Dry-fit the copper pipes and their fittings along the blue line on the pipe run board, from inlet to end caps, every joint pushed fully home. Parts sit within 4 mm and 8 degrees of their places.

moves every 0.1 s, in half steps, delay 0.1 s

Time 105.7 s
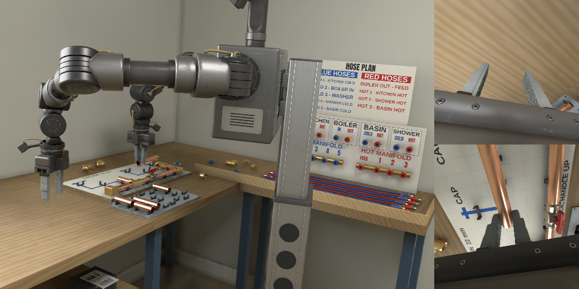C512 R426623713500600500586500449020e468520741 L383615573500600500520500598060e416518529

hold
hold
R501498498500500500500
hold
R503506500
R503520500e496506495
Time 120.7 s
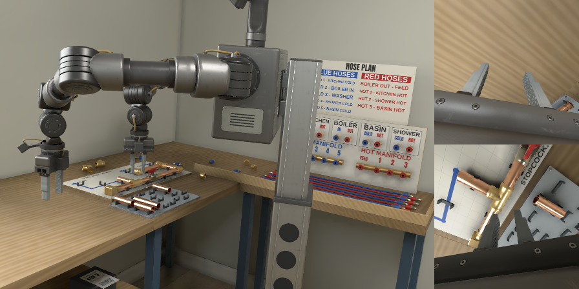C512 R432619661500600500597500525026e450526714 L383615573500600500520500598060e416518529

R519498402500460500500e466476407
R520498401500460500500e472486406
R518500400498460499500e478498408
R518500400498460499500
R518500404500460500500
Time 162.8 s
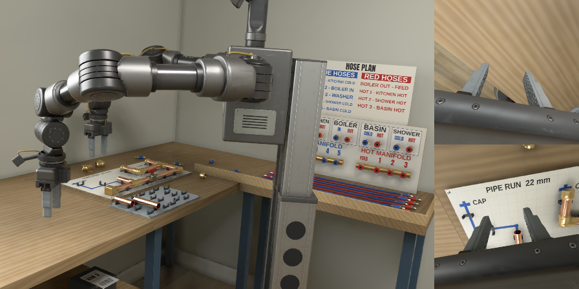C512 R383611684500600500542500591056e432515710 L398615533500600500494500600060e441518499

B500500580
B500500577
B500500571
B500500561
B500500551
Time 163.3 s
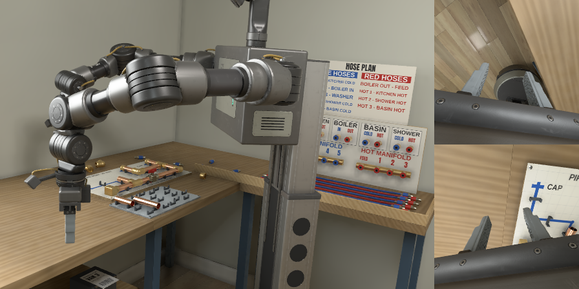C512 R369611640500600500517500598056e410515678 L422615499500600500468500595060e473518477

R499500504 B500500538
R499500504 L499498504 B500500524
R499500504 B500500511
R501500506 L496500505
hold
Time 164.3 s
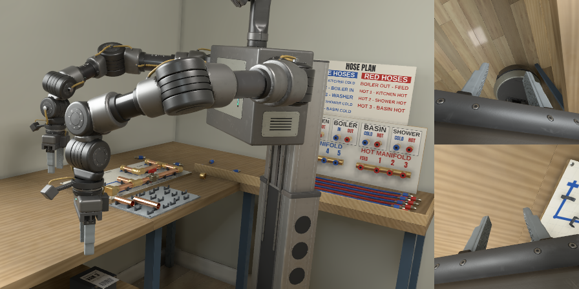C512 R367611628500600500511500599056e405515669 L431615490500600500461500592060e483518473

R501508557500524500500
R500510579500530500500
R501516604500534500500
R501516614500536500500
R501518622500536500500
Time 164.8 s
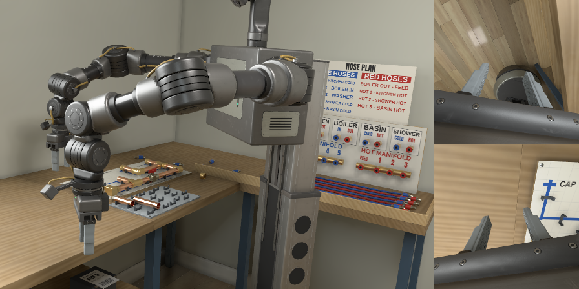C512 R367614648500600500535500594056e407517685 L431615491500600500461500592060e483518473

R500516623500536500500
R501518622500534500500
R501518624500534500500e529506576
R500518623500534500500
R500516623500536500500
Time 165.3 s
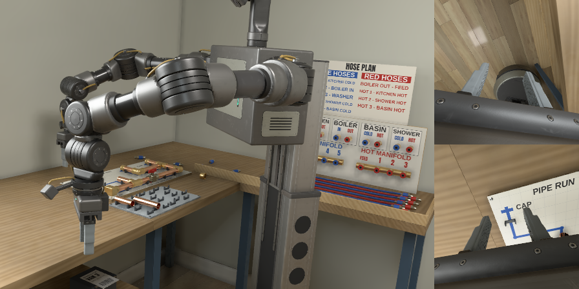C512 R367618678500600500561501579056e414519705 L431615491500600500461500592060e483518473

R501518622500536500500
R501518622500534500500
R501518622502534501500
R500516619502534501500
R502514610501536498500
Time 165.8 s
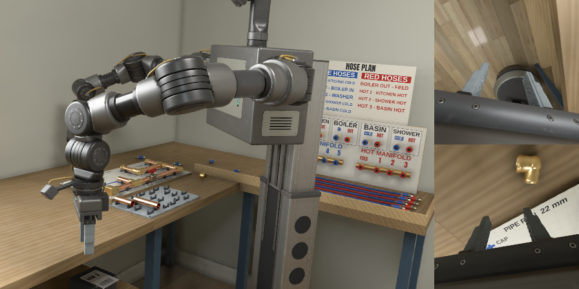C512 R368623708500600500582500558056e422523717 L431615491500600500461500592060e483518473

R501512594500534500500
R500510569502528501500
R500506544502520501500
R500502520
R501500506500504500500
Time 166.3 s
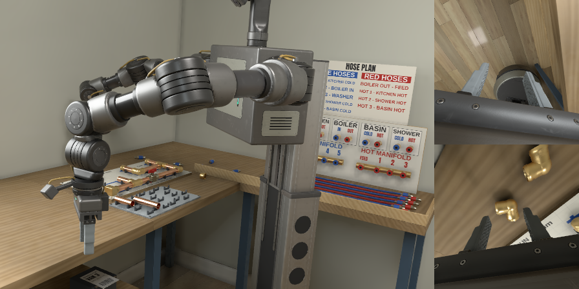C512 R368625724500600500592500539056e423526719 L431615491500600500461500592060e483518473

hold
hold
hold
R500516500
R500532500
R500546500501502498500
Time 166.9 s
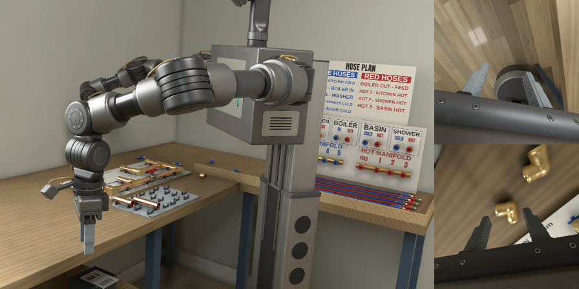C512 R368628724500600500592500539056e423528718 L431615491500600500461500592060e483518473

R498548499
R500540500
R500528500
R500514500
R500506500
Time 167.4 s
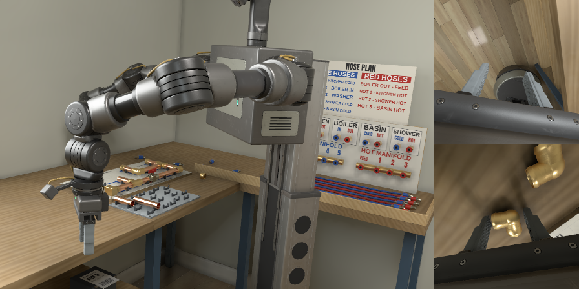C512 R368637724500600500592500538056e421535713 L431615491500600500461500592060e483518473

R500502500
hold
hold
R500498500500500500460
R500498500500500500460
R500498500500500500460
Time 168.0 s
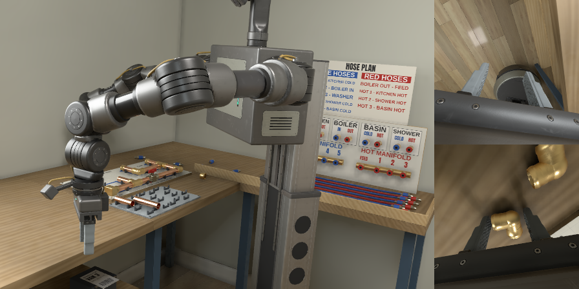C512 R368637724500600500592500538049e421535713 L431615491500600500461500592060e483518473

R500500500500500500460
R500498500500500500490
R501486498500498500490
R506468495500494500490
R518440481500486500500e520442544
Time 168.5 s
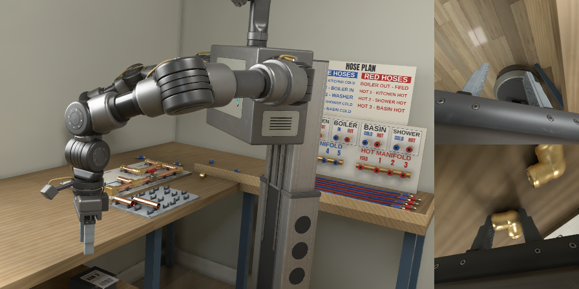C512 R368634723500600500592500540041e422533715 L431615491500600500461500592060e483518473

R533422465499478502500e534428562
R553426444500472500500
R566444429498468499500
R575468416498466499500
R578488413498468499500
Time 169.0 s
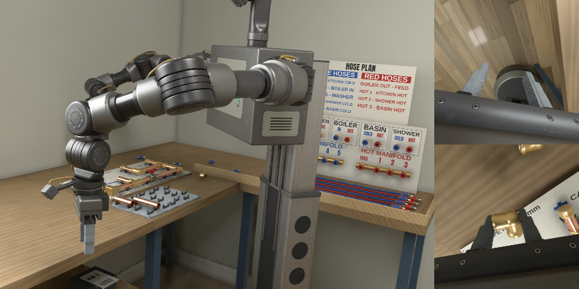C512 R381620709499600500580500560041e431520728 L431615491500600500461500592060e483518473

R580500410498468499500
R579506412500466497500
R573516420501466498500e491502491
R563528430500468500500e485506484
R545530451498474499500
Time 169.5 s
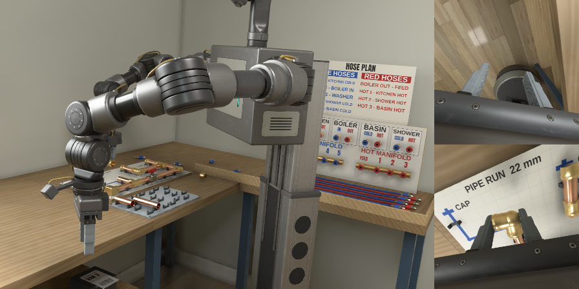C512 R399622689499600501560500580041e431521729 L431615491500600500461500592060e483518473

R527526470498480499500
R512516487
R506506495500496500500
hold
hold
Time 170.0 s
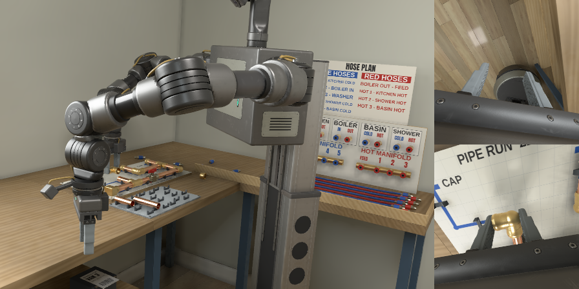C512 R402626685500600500553500585041e430522727 L431615491500600500461500592060e483518473

hold
R498512499
R498526499
R500534500
R500532500
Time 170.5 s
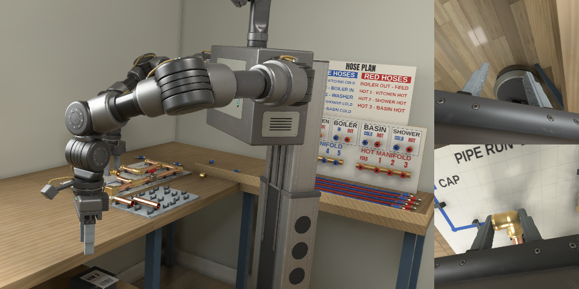C512 R402630685500600500553500585041e429524726 L431615491500600500461500592060e483518473

R503524500
R502516497
R505508496
R509502494
R513500492
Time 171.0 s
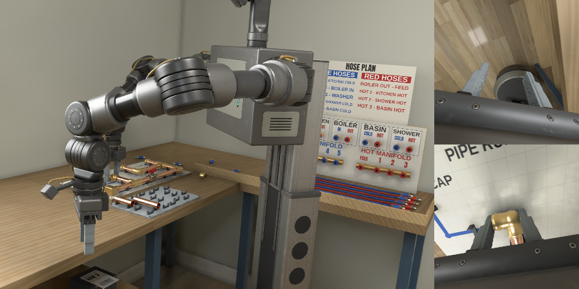C512 R403634684500600500553500585041e428526725 L431615491500600500461500592060e483518473

R513500492
R513500492
R513500492
R512500494
R508500496
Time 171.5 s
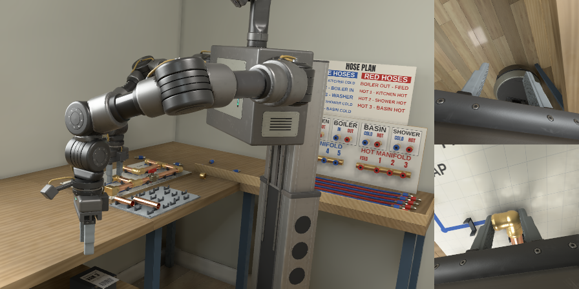C512 R406634682500600500553500585041e428526725 L431615491500600500461500592060e483518473

R504500498
hold
hold
R501500498500500500510
hold
hold
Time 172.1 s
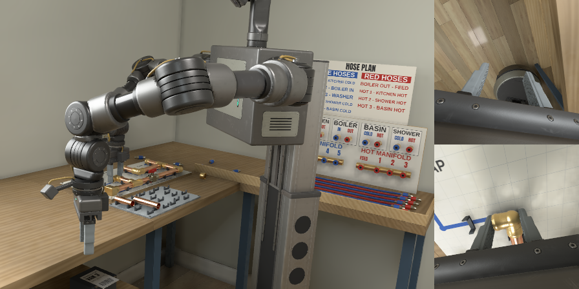C512 R407634682500600500553500585051e428526725 L431615491500600500461500592060e483518473

hold
R500492500
R500480500
R500464500
R501450498
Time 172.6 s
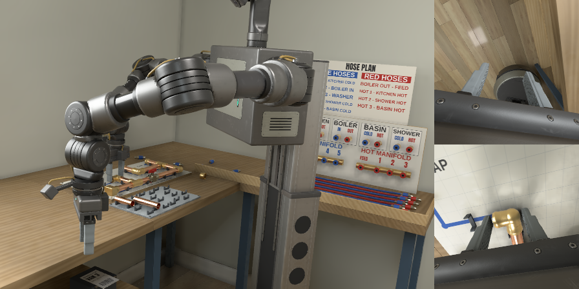C512 R407630682500600500553500585051e429525726 L431615491500600500461500592060e483518473

R509452491500500500475
R516468477
R531486458e481490479
R546496437
R559500422
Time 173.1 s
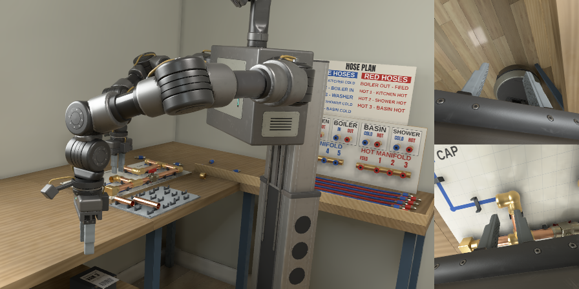C512 R412623674500600500553500585026e427522724 L431615491500600500461500592060e483518473

R565500414
R569498409
R571498408
R570500407e446518394
R569500409e448516381
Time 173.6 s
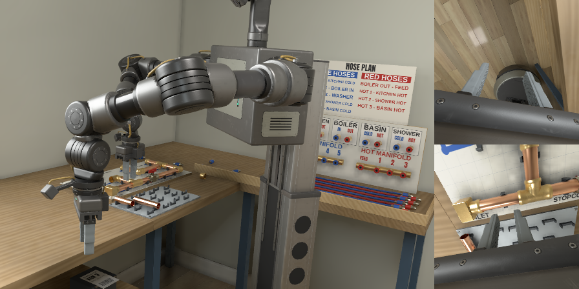C512 R428623652499600500553500585026e414526704 L431615491500600500461500592060e483518473

R570500407e453514364
R570498407
R570498407
R569498409
R567500415
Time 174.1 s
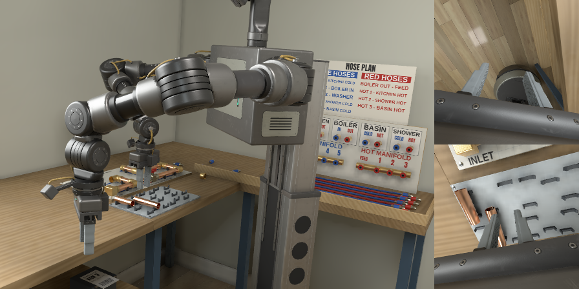C512 R445623629500600500553500585026e405530668 L431615491500600500461500592060e483518473

R558500423e505496360
R545500441e510480384
R528498461
R517498480
hold
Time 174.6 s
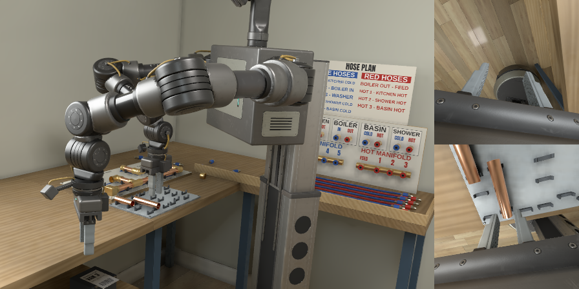C512 R455623616500600500553500585026e407529643 L431615490500600500461500592060e483518473

hold
hold
hold
R501516498
R500530497
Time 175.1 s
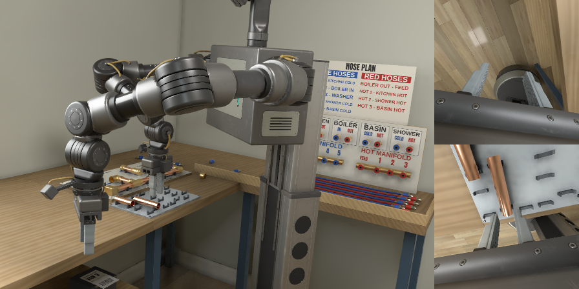C512 R455624616500600500553500585026e407529643 L431615491500600500461500592060e483518473

R498540499
R497536500
R500530500
R500524500
R501516498
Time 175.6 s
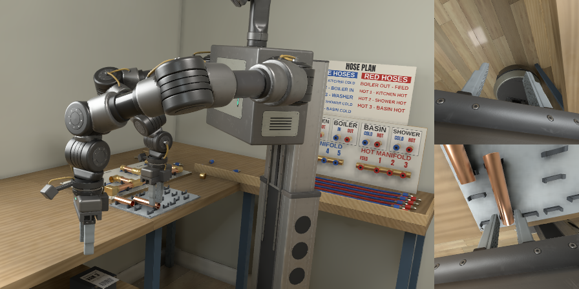C512 R455632616500600500553500585026e408537645 L431615491500600500461500592060e483518473

hold
hold
R502502501500500500474
hold
hold
hold
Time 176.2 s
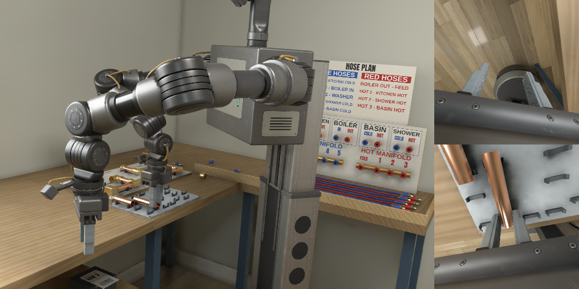C512 R455633616500600500553500585021e408538645 L431615491500600500461500592060e483518473

R499500502
R495488504500508500500
R486472509500516500500
R473450517500528500500
R458440527500536500500
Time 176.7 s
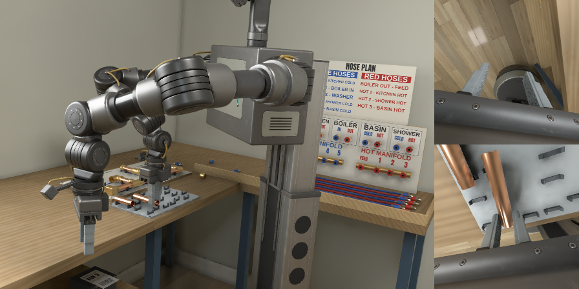C512 R452628617500600500561500579020e407533649 L431615491500600500461500592060e483518473

R448452534500542500500
R439474540500542500500e488454585
R435490542500542500500e496474591
R434496543500540500500e499478593
R434500543500542500500
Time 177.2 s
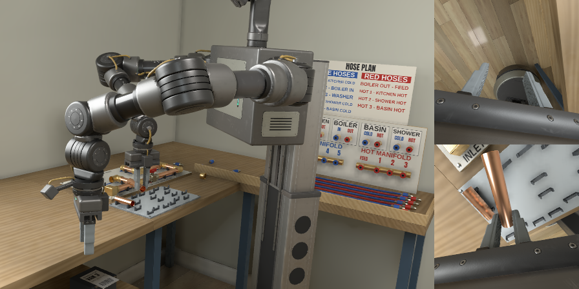C512 R438621627500600500585500553020e405523669 L431615491500600500461500592060e483518473

R435500542500542500500
R435500542502542501500
R433500541502540501500
R434500543502542501500
R432500542499542502500
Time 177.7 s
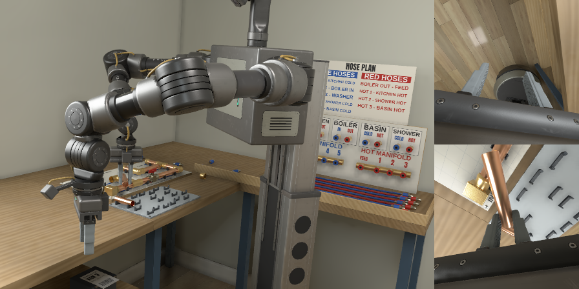C512 R422621637500600500598500520020e408521687 L431615491500600500461500592060e483518473

R434498543499542502500
R434498543500542500500
R435498542500542500500
R435500542502542501500e510490530
R433500541502542501500
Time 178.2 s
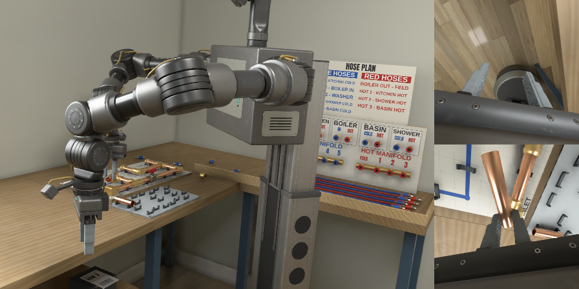C512 R406621648500600500599500484020e412520699 L431615491500600500461500592060e483518473

R433500541502542501500
R440506538500542500500
R451512534500540500500
R465512524499532502500
R478508514500524503500
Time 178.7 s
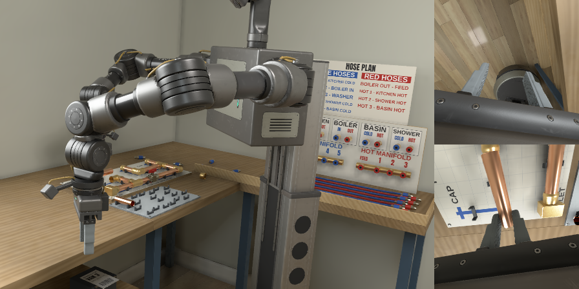C512 R392623657500600500588500453020e414521703 L431615491500600500461500592060e483519473

R491504506502514501500
hold
hold
hold
R500514500
R500528500498498499500
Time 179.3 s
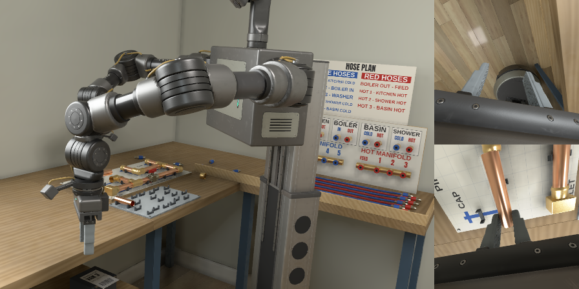C512 R391624658500600501585501447020e413522703 L431615491500600500461500592060e483519473

R500536500
R500532500
R502524501
R502514501
R504506505
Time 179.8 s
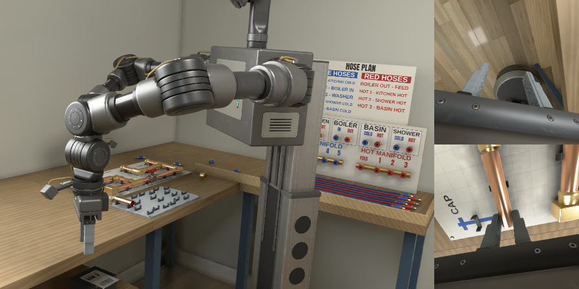C512 R391631658500600500585500448020e413526702 L431615491500600500461500592060e483519473

R507502507
R511500513
R509500514
R508500516e505492511
R508500513
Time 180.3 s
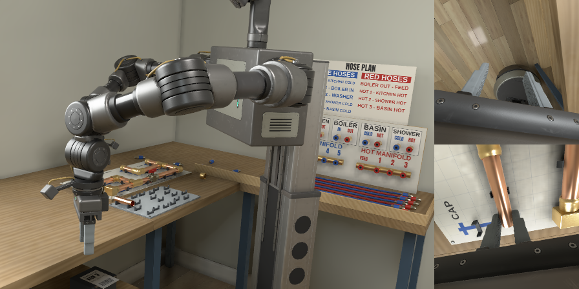C512 R393632660500600500585500448020e415526705 L431615491500600500461500592060e483519473

R506498509
R505500506
hold
hold
hold
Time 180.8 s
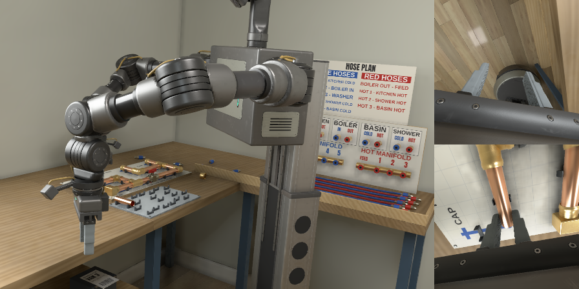C512 R394632662500600500585500448020e415525706 L431615491500600500461500592060e483519473

R500500500500500500510
hold
hold
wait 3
R500492500
R500482500
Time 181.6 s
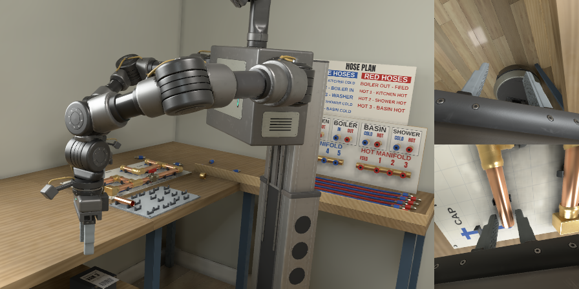C512 R394632662500600500585500448030e415525706 L431615491500600500461500592060e483519473

R499466504500498500500
R499454512500492500500
R494456528500482500526
R490472547500472500500
R486490571500466500500
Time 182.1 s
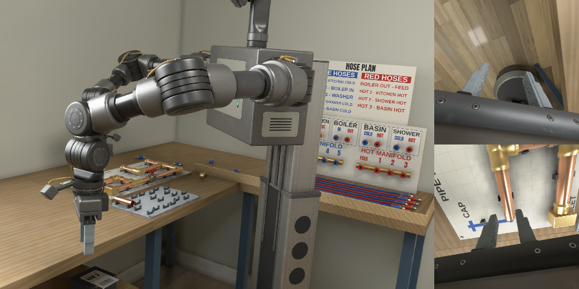C512 R393623666500600500589500455042e418520711 L431615491500600500461500592060e483519473

R480498589500462500500
R479500601500460500500
R478500605500460500500
R478500605500460500500
R477500607502460501500
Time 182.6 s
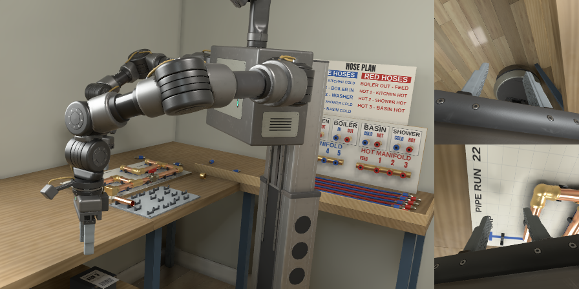C512 R389623688500600500599500486056e427519724 L431615491500600500461500592060e483519473

R477500607502460501500
R477500607500460500500
R477500607500460500500e522512524
R476498604500460500500e515510516
R477500607502460501500
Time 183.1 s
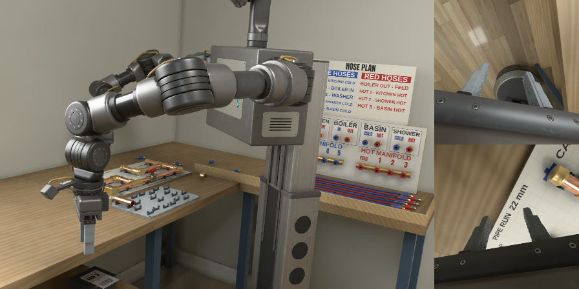C512 R383623714500600499598500519056e433521730 L431615491500600500461500592060e483518473

R477500607502460501500
R480504599502460501500
R482508586502460501500
R485512565500464500500e487524483
R490510545500472500500e491524486
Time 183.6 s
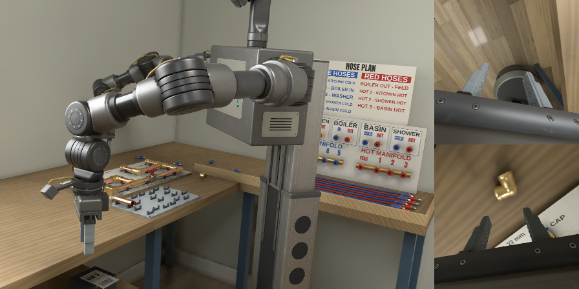C512 R379624738500600500586500551056e431523729 L431615491500600500461500592060e483519473

R495508524500484500500
R497502510
R499502502502498501500
hold
hold
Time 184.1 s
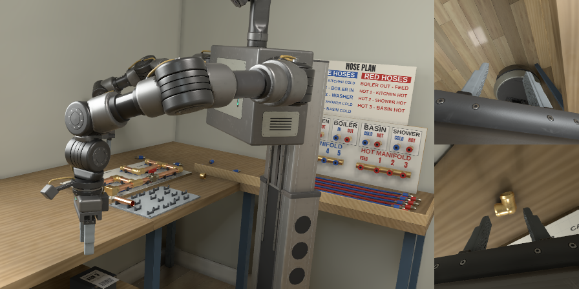C512 R378625743500600500580500559056e430526727 L431615491500600500461500592060e483518473

hold
hold
R500514500
R500530500500502500500
R501544498
R500548500
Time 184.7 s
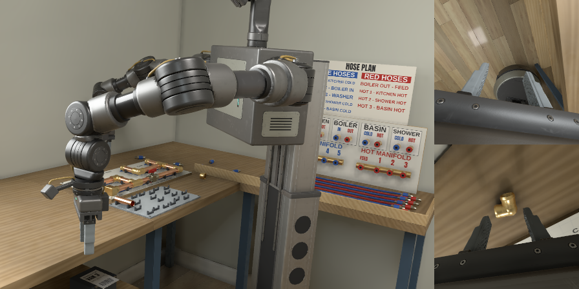C512 R377629743500600500581500559056e429529726 L431615491500600500461500592060e483518473

R500542500
R500528500
R500514500
R500506500
hold
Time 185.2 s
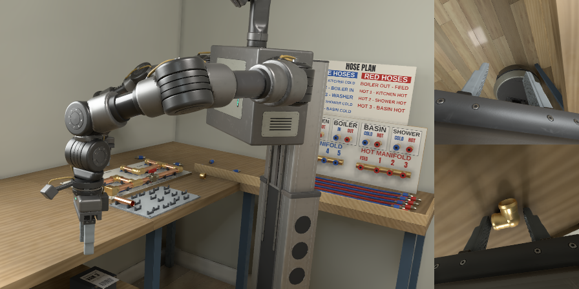C512 R377637743500600500581500559056e428534723 L431615491500600500461500592060e483518473

R500500500
R500500500500500500460
R500500500500500500460
R501500498500500500460
R501498498500500500460
R500496500
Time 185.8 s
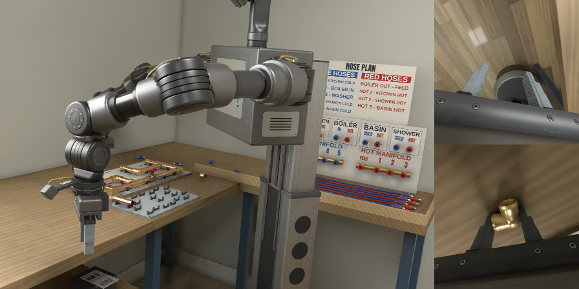C512 R377637743500600500581500559041e428534723 L431615491500600500461500592060e483518473

R501484498500502500500
R501468491500506500500
R503442472500516500500
R506426450500528500500
R510434421500536500500
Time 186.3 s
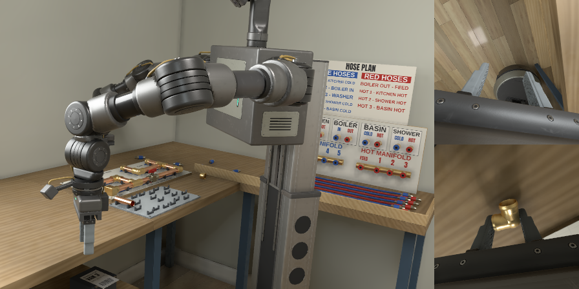C512 R377629740500600500585500553041e431526728 L431615491500600500461500592060e483518473

R514458399498538499500
R514482382498540499500
R514494379498540499500
R512500378500540500500e482498480
R513500376500542500500
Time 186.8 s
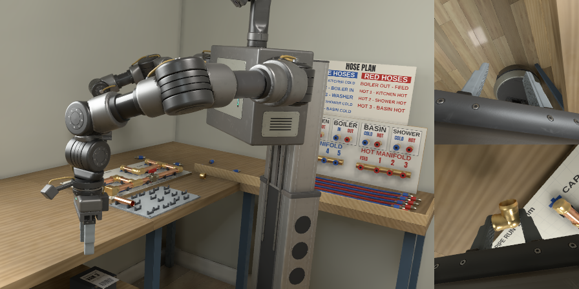C512 R380622714500600500598500522041e431524729 L431615491500600500461500592060e483518473

R514500379500542500500
R515500377498542499500
R515500377498540499500
R514500379498540499500
R514500379500542500500e459506438
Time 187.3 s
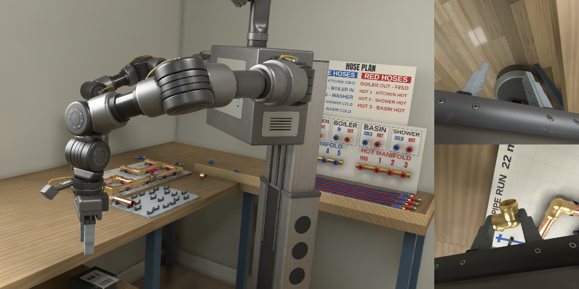C512 R383622684500600500599500488041e423526718 L431615491500600500461500592060e483518473

R512500381500542500500
R512506388500542500500
R512518402498540499500
R508520431498532499500
R504516456500524500500
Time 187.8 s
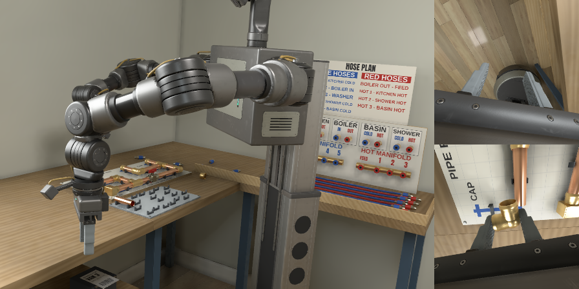C512 R386624657500600500589500455041e414530702 L431615491500600500461500592060e483518473

R503508482500514500500
R502504494
hold
hold
hold
